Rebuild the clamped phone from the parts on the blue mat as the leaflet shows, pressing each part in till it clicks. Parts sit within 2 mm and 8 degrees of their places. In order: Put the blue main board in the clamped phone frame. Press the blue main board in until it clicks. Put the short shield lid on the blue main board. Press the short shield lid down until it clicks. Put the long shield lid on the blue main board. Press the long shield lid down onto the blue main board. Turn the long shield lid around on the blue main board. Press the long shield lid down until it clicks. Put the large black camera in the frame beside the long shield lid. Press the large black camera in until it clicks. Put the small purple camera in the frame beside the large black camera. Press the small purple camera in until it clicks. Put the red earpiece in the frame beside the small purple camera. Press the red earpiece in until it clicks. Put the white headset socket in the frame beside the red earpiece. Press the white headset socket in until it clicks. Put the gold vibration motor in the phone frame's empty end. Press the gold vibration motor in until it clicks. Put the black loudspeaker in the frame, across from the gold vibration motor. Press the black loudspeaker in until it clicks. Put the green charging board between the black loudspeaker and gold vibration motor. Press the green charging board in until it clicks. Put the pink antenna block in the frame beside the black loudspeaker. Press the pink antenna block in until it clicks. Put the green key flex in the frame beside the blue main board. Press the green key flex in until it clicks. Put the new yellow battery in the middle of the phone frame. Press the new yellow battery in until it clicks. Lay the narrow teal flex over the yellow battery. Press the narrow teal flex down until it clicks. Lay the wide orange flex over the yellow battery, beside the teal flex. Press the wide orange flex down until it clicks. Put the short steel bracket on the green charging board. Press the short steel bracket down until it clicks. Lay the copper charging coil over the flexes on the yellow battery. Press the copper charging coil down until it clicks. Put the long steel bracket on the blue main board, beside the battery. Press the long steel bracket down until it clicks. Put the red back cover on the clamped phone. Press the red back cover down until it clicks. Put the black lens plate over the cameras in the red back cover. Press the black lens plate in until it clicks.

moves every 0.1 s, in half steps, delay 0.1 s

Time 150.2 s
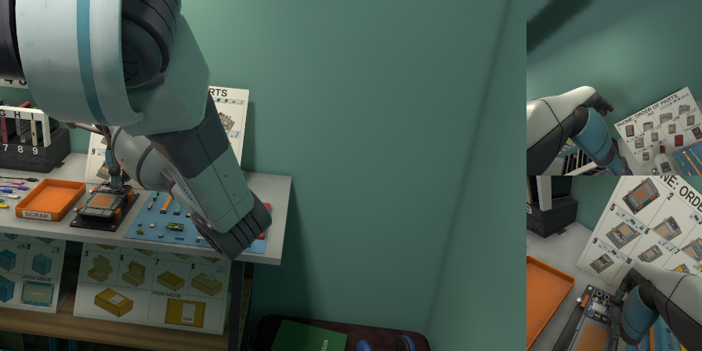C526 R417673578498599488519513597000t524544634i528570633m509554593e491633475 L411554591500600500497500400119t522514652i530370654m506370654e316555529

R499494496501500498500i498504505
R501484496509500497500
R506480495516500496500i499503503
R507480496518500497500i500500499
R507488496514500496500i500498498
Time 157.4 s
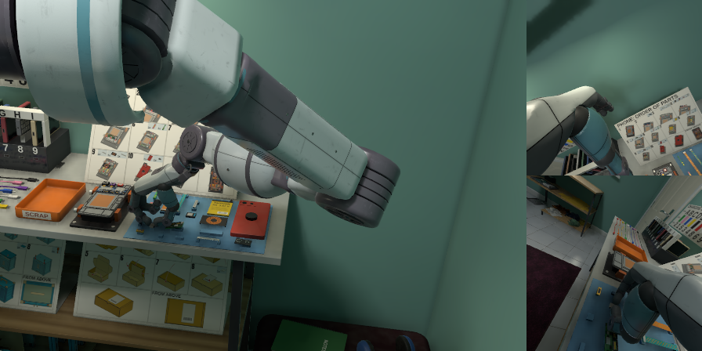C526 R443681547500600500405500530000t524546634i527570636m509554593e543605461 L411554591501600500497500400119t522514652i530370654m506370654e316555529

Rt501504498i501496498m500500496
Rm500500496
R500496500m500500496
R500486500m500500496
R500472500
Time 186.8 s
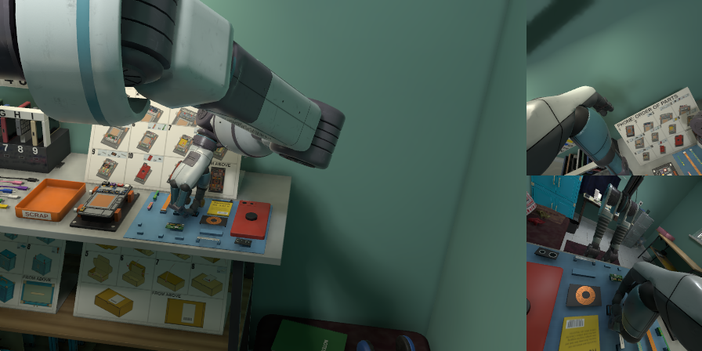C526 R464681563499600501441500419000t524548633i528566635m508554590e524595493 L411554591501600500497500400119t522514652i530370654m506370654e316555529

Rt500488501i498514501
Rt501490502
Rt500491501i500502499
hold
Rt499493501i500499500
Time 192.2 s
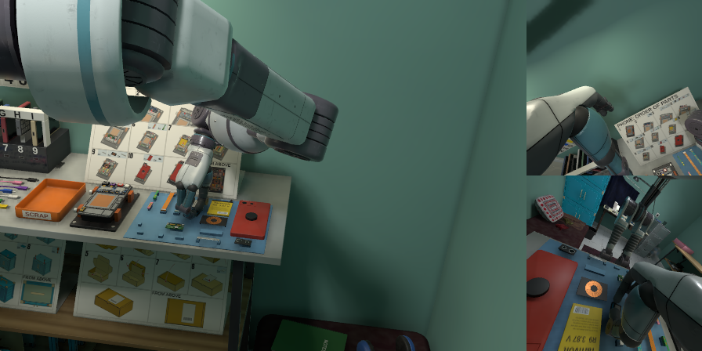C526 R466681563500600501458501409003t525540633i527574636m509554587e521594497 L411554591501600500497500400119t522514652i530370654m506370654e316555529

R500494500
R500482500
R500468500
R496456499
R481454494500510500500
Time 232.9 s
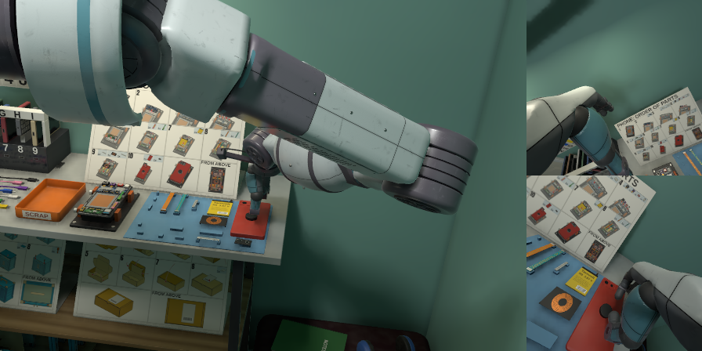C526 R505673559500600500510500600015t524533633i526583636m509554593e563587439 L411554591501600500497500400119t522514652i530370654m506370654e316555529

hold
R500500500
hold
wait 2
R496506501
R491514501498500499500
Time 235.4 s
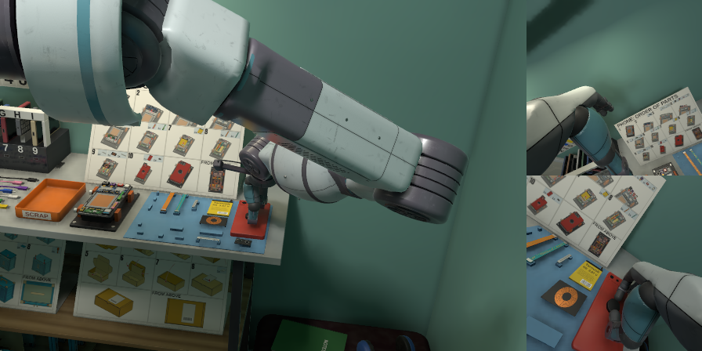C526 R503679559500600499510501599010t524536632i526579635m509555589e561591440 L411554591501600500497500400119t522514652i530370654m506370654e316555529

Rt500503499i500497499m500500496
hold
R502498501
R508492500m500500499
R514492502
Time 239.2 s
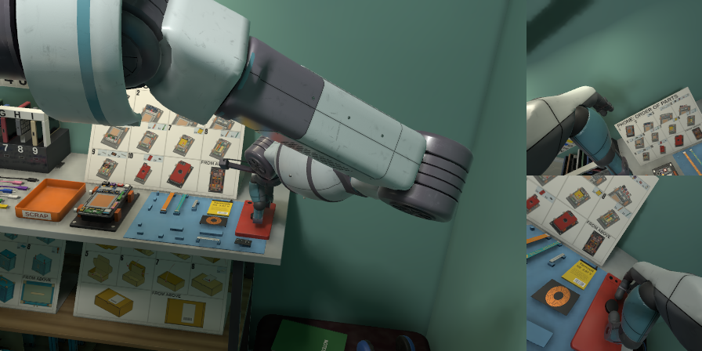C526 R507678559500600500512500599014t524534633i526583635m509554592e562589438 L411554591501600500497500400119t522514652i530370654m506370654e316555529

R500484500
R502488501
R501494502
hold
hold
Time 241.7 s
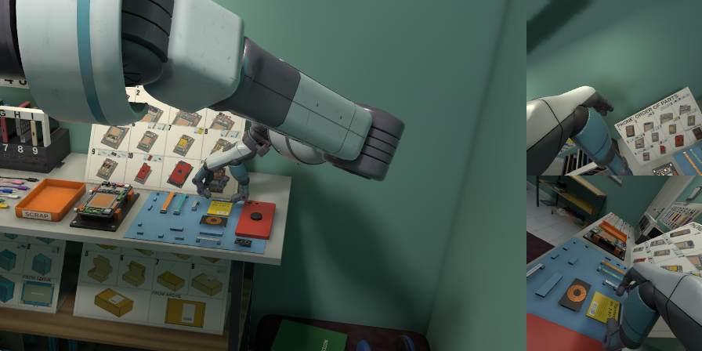C526 R482676576500600500402500522032t523522636i524595638m509554593e545591474 L411554592500600500497500400119t522514652i530370654m506370654e316555529

hold
hold
R499506496
R499514491
R500518492
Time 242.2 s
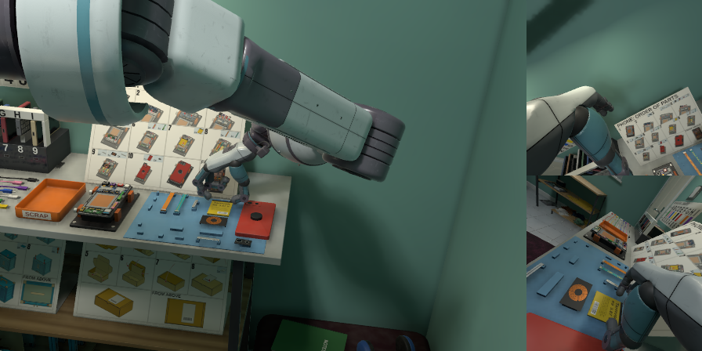C526 R483677575500600500402500522032t523522636i524595638m509554593e545591473 L411554592501600500497500400119t522514652i530370654m506370654e316555529

R499516496502502501500
R500512500
R500512500
R500508500
hold
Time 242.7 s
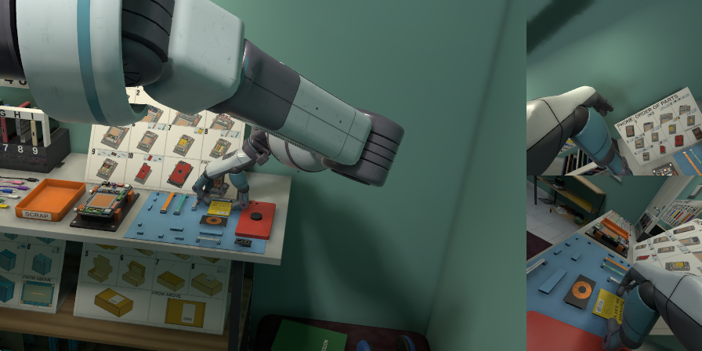C526 R483681575500600501403500523032t523522636i524595638m509554593e545593472 L411554591501600500497500400119t522514652i530370654m506370654e316555529

R501504498
hold
R500504500t501500500
hold
Rt501502497i501498497
Rt501505497i501495497
hold
Rt500500501i500499500
Rt499502500i500497499m500500499
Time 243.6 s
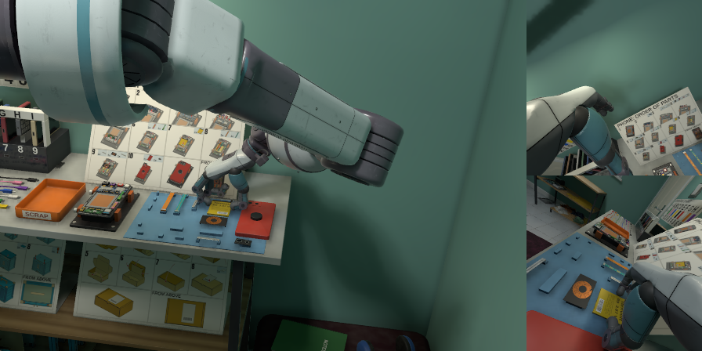C526 R483681574500600501403500523029t524524634i524593636m509554593e545593472 L411554591501600500497500400119t522514652i530370654m506370654e316555529

Rt499505500i501494499m500500496
Rt500507499i501492498
Rm500500496
Rm500500496
Rm500500496
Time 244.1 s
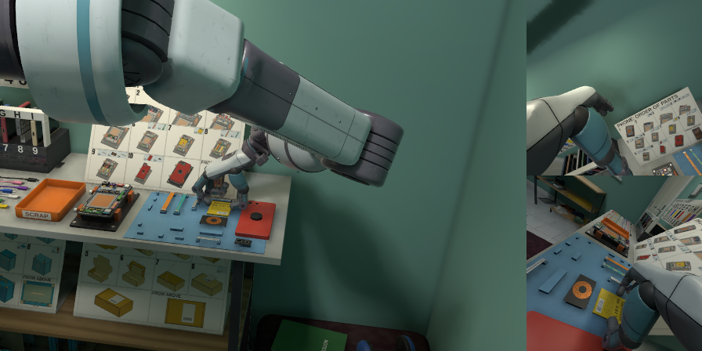C526 R482681574500600501403500523029t524524635i524593636m509554587e545593472 L411554591501600500497500400119t522514652i530370654m506370654e316555529

Rm500500496
R500500500m500500496
R500490500e506488502
R500476500m500500496
R496456501
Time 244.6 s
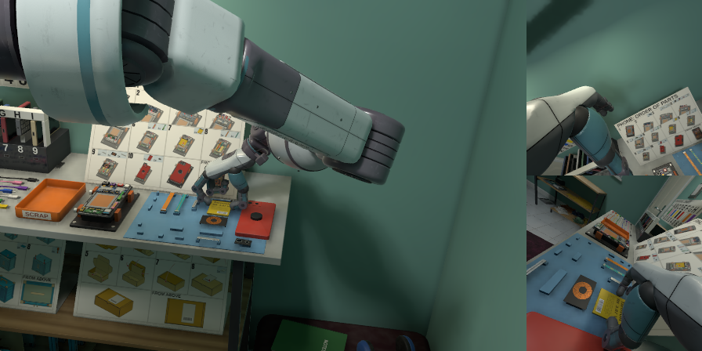C526 R482680574500600501403500523029t524524635i524593636m509554582e545592473 L411554591501600500497500400119t522514652i530370654m506370654e316555529

R487450496
R460456494m500502499
R430472489
R408488485
R398496484e480508523
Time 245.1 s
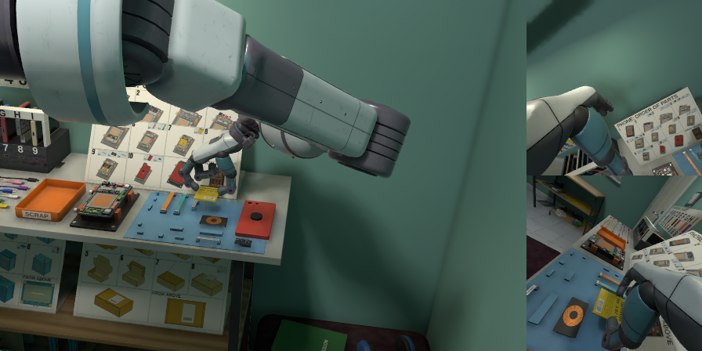C526 R472670572500600501403500523030t524524635i524592636m509556579e547588473 L411554591500600500497500400119t522514652i530370654m506370654e316555529

R393498482500498500500e475508528
R393498482e471514527
R393498480e467518527
R395500481e464520529
R395498483e460518530
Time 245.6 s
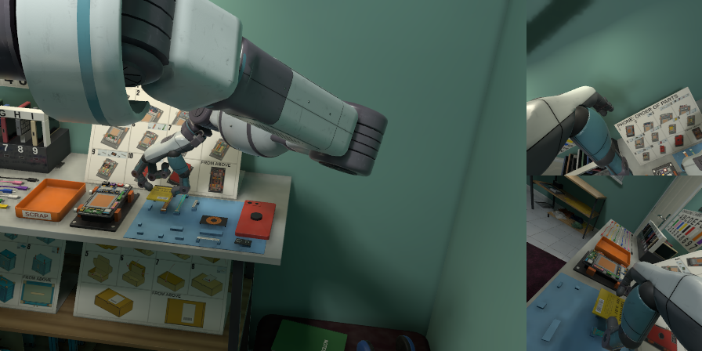C526 R443670567501600500402500522030t524524635i524592636m509556579e540592480 L411554591500600500497500400119t522514652i530370654m506370654e316555529

R396500483e456518528
R405500484e458518527
R415500483
R431504485
R446504492
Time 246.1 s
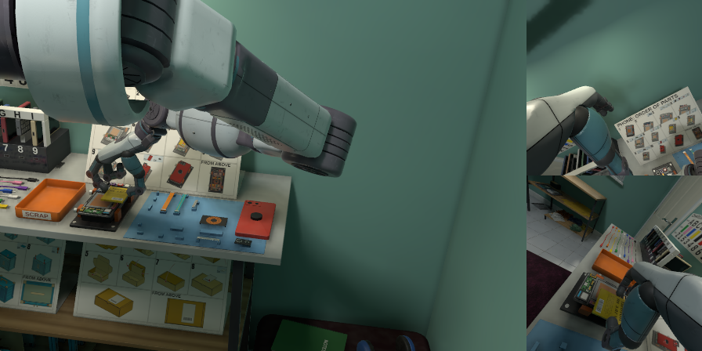C526 R417670563500600500402500522030t524524635i524592636m509556579e529597488 L411554591500600500497500400119t522514652i530370654m506370654e316555529

R464512493
R478516496
R490510499
hold
hold
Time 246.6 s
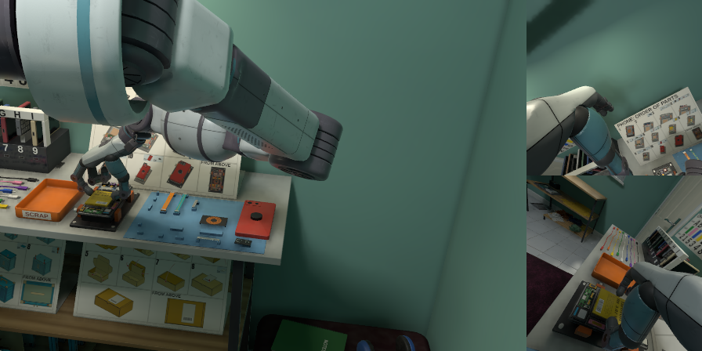C526 R410672562500600501402500522030t524524635i524592636m509556579e523600490 L411554591501600500497500400119t522514652i530370654m506370654e316555529

hold
hold
R501500498498498499500
R501502498498496499500
R500502500
R500502500
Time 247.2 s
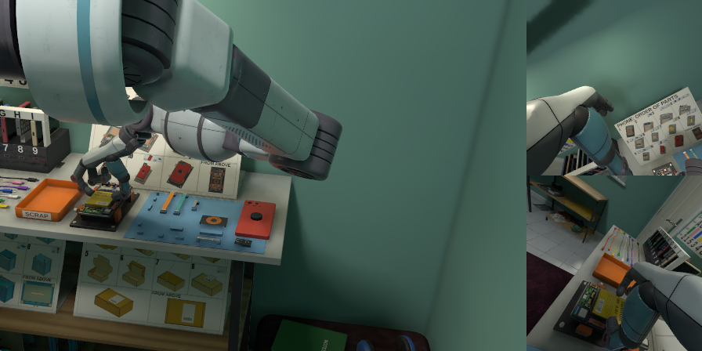C526 R410673562500600500402500520030t524524635i524592636m509556579e523600490 L411554591501600500497500400119t522514652i530370654m506370654e316555529

R502502501
Rt499507498
R500502500
hold
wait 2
R500500500500498500500t500504499i501496499
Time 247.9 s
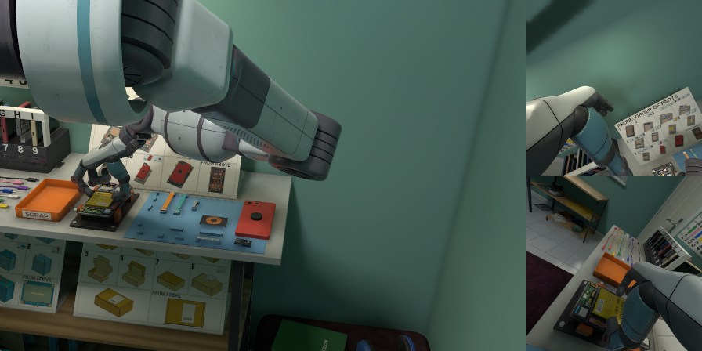C526 R410673562500600500402500520030t524524635i524592636m509556579e523600490 L411554591501600500497500400119t522514652i530370654m506370654e316555529

Rt500500501i500499500
Rt500499501i500501501
Rt499499502i499501502
hold
R502498501i500500501
R502496501
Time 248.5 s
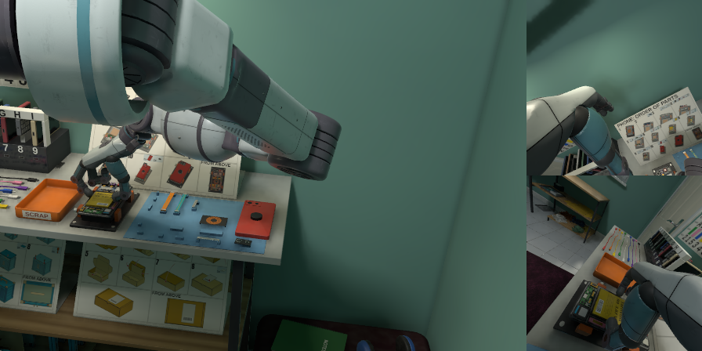C526 R410673562500600500402500520031t524523637i524594638m509556579e522600490 L411554591501600500497500400119t522514652i530370654m506370654e316555529

R500494500
R506492500
R517494499
R526496497i500501500m500499506
R528500496t501499499m500500507
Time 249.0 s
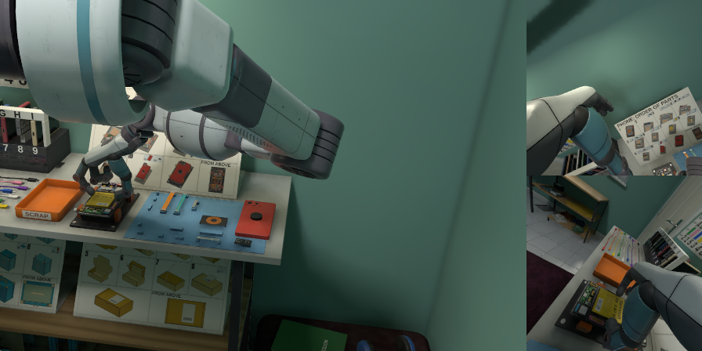C526 R412671562500600500402500520032t523523637i524593638m509556579e524599490 L411554591501600500497500400119t522514652i530370654m506370654e316555529

R530500497m500500507
R530502499m500500507
R521504498m500499506
R511510499m500499505e507496496
R502512499e502498499
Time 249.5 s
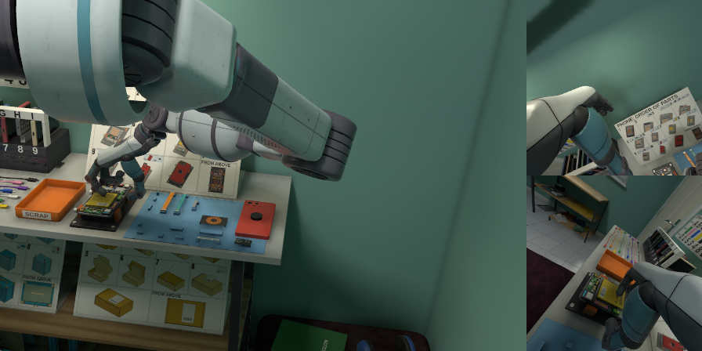C526 R419672561500600500402500520032t524522636i524594638m509555591e529598486 L411554591501600500497500400119t522514652i530370654m506370654e316555529

R500516500500500500500e499504498
R500522500e497508497
R502526499i499501502
R502524499i499502503
R505524497i499503504
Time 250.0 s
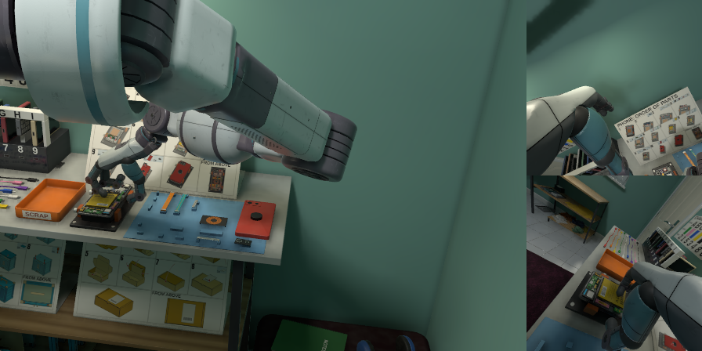C526 R419673561498600501402498520031t524522636i524592636m509555592e529598486 L411554591501600500497500400119t522514652i530370654m506370654e316555529

R505518497i499504504
R505510497i499504505
R504500499i499505505
R504490501
R503484505i499504503
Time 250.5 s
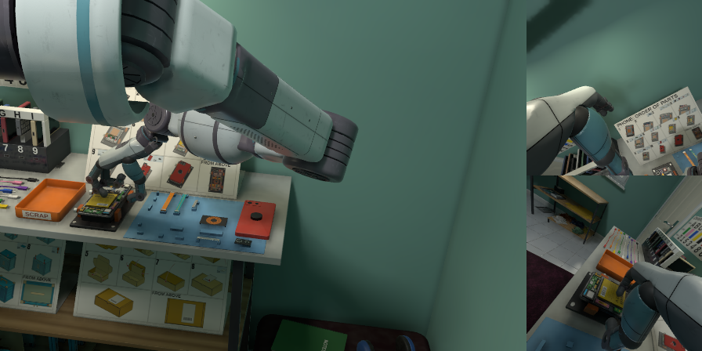C526 R419672561498600500402498520032t524522636i524594639m509555592e529598486 L411554591501600500497500400119t522514652i530370654m506370654e316555529

R500482508
R500486508i500498498
hold
hold
Ri500499499
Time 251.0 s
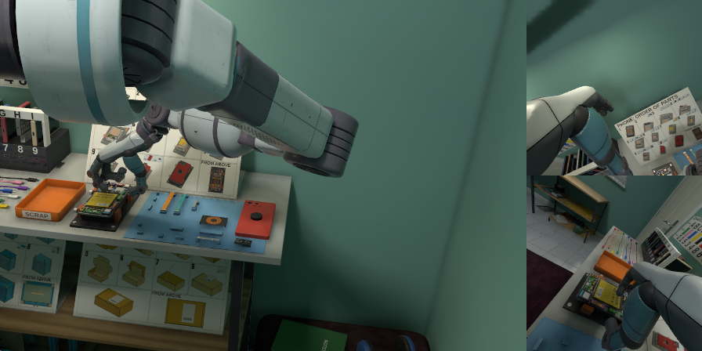C526 R420669562500600500402500520032t524522636i524595639m509555592e529597487 L411554591501600500497500400119t522514652i530370654m506370654e316555529

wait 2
R510502507t500503497i501497497
R523502515t500507497i501493497
R538500526500502500500t500510498i502491498
R548500534t500510499i501490499
R561500541i501490500
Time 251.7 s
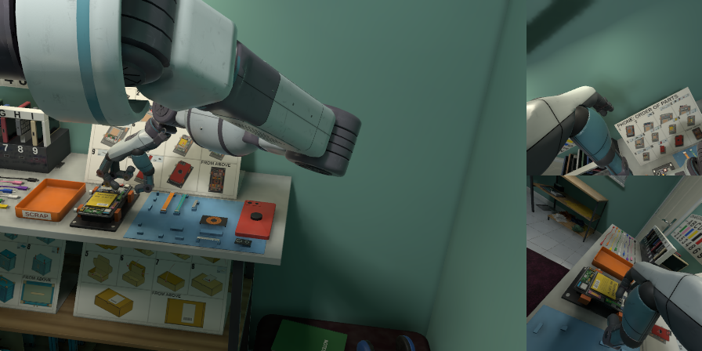C526 R427669568500600500402500520018t524531634i525585636m509555592e531596487 L411554591501600500497500400119t522514652i530370654m506370654e316555529

R569502548i501490500e512484502
R581502556500502500500t500505500i501495500
R586500560t500506500i501495500
R583500557500502500500t500503500i500499500
R573504549t500497499i500496499m500500499
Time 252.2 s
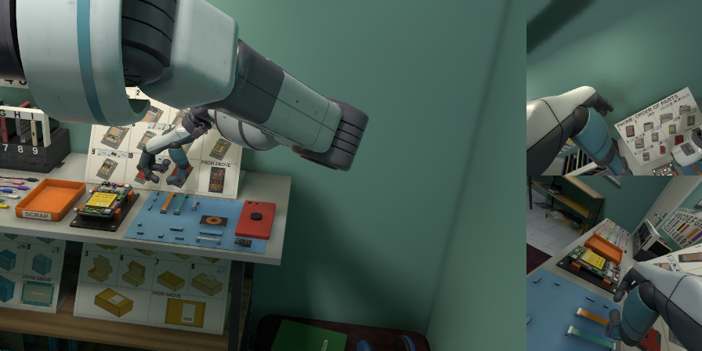C526 R447669581499600500402499521006t524539633i527575636m509555592e533593487 L411554591501600500497500400119t522514652i530370654m506370654e316555529

R557514540501502498500t500497500i500499500m500500501
R541524529t500502500
R523528515
R508526507t500505500
R501516502t500502499i500498499m500500499
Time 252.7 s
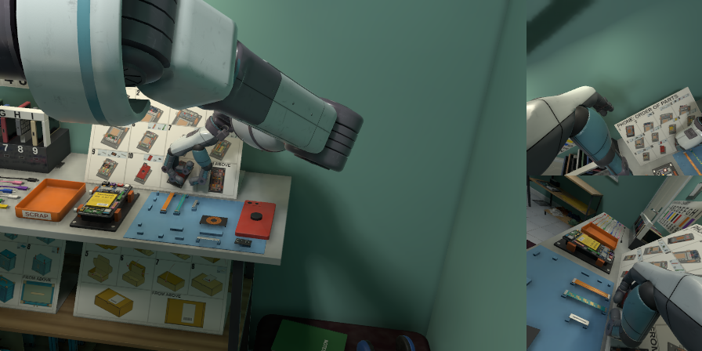C526 R458675589500600500403500522004t524540633i527574636m509554593e530594489 L411554591500600500497500400119t522514652i530370654m506370654e316555529

Rt501503498i501496498m500500496
Rt500502500i500501500m499500500
Rt500501501i500502501m500500501
hold
hold
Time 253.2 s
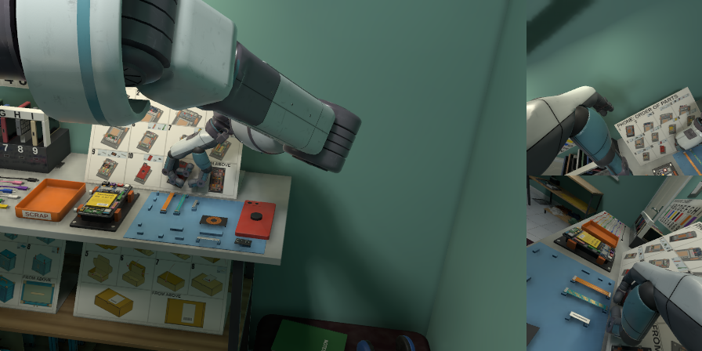C526 R458675589500600500403500522001t524543633i527574636m509554593e530594489 L411554591501600500497500400119t522514652i530370654m506370654e316555529

R500506494
R499514489e506498495
R499518491
R497514495
R499514498
R500512500
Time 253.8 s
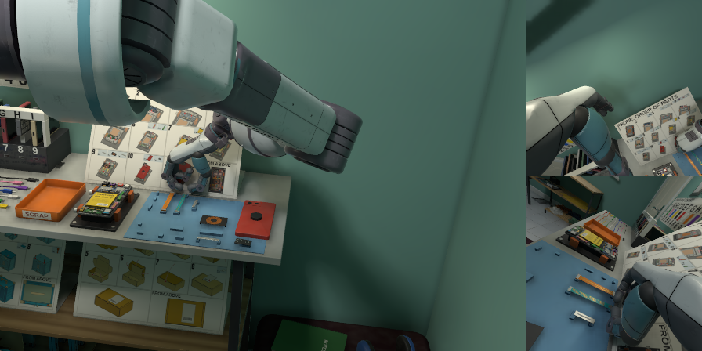C526 R458678588500600500403500522001t524543633i527574636m509554593e530595488 L411554591501600500497500400119t522514652i530370654m506370654e316555529

R500508500
R500506500
hold
hold
hold
Rt500504500i500496500
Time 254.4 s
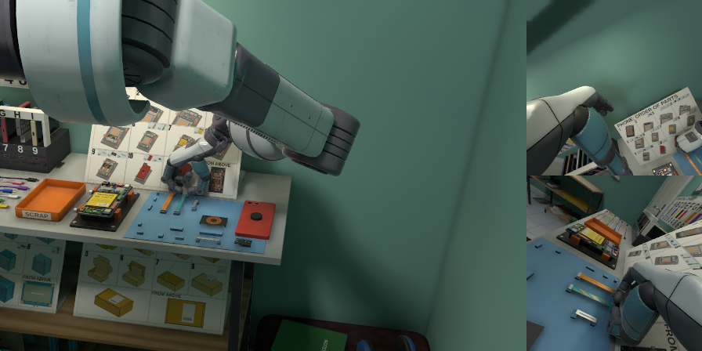C526 R458680588500600501403500522001t524543633i527574636m509554593e529596488 L411554591501600500497500400119t522514652i530370654m506370654e316555529

Rt500505500i500495500
Rt500505500i501495500
Rt500504500i501495500
Rt500501499i500498499
Rt500503497i500496497m500500496
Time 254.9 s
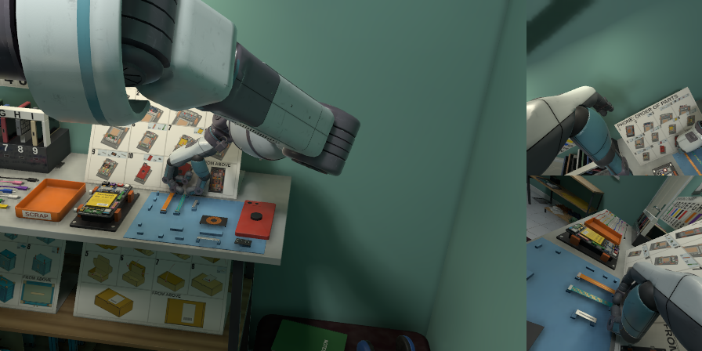C526 R458680588500600501403500522000t524546634i527570637m509554593e529596488 L411554591501600500497500400119t522514652i530370654m506370654e316555529

hold
Rt500505498i501495498m500500496
Rm500500496
hold
Rt501504498i501496498m500500496
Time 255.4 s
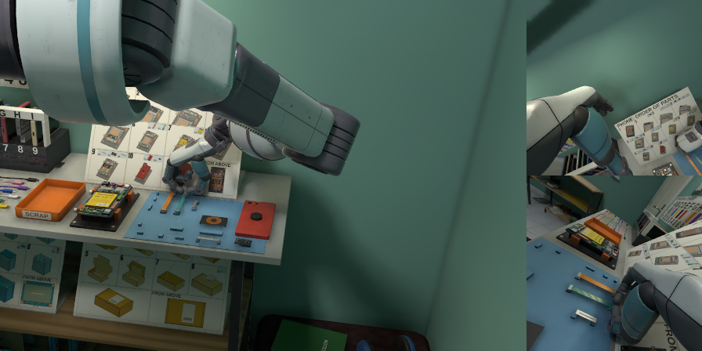C526 R458680588500600500403500522000t524546634i527570636m509555587e529596488 L411554591501600500497500400119t522514652i530370654m506370654e316555529

Rt500502499i500498499m500500499
Rt500500499i500500499m500500502
Rt500499500i500501500
hold
Rt500498500i500502500
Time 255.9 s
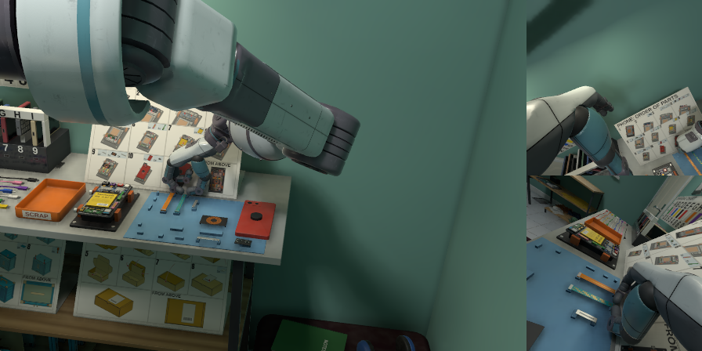C526 R458680588500600500403500522000t524545633i527570636m509555587e529596488 L411554591501600500497500400119t522514652i530370654m506370654e316555529

Rt500498500
Rt500497500i499504500
Rt500499500m500500501
Rm500500503
hold
Ri500499500m500500503
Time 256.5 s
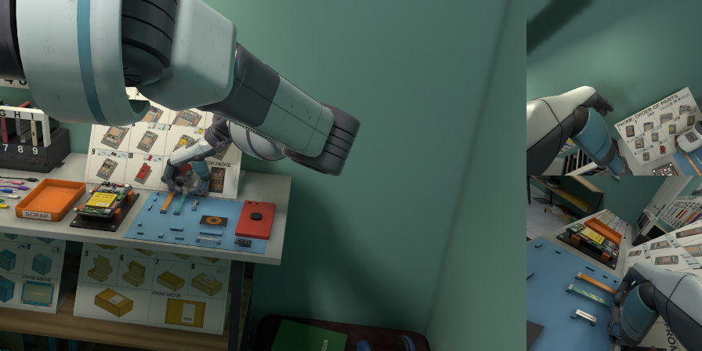C526 R458680588500600500403500522001t524543633i526575636m509554590e529596488 L411554591501600500497500400119t522514652i530370654m506370654e316555529

Rm500500503
hold
R500498500
R500494500
R500488500
R501482502
R501478509
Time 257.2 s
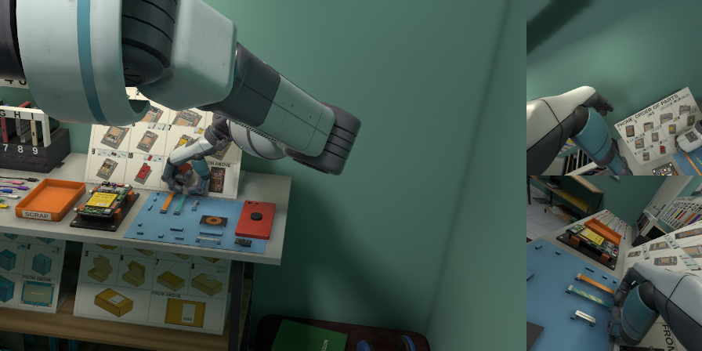C526 R458679588500600501403500522001t524543633i527574636m509554592e530595488 L411554591501600500497500400119t522514652i530370654m506370654e316555529

R501482511
R500490506
hold
hold
hold
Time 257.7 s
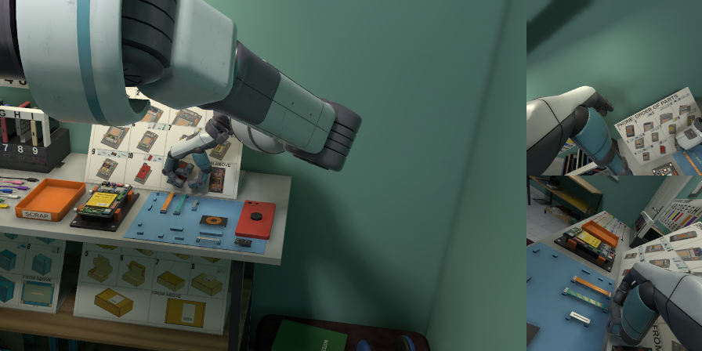C526 R459675589500600500403500522001t524543633i527574636m509554592e530594489 L411554591501600500497500400119t522514652i530370654m506370654e316555529

hold
hold
R500498500
R502496501
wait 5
R499506496
